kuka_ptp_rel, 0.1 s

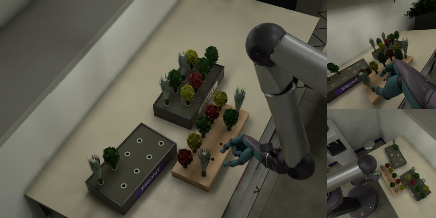R joints 13 83 11 125 9 -91 58, 455 -14 133, 72 36 -60, 45 -89 0, 17, tips 15 24 124, 16 69 125, 6 43 74, -10 40 66, -21 39 59. Torso joints 891. Base. Camera 282 682 1257, 29 -55 -78, -91 -40 -6

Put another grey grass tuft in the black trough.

PTP_REL {A1 -0.10, A2 1.17, A3 0.08, A4 -1.16, A5 0.07, A6 0.05, A7 0.06}
GRIP(17.0)
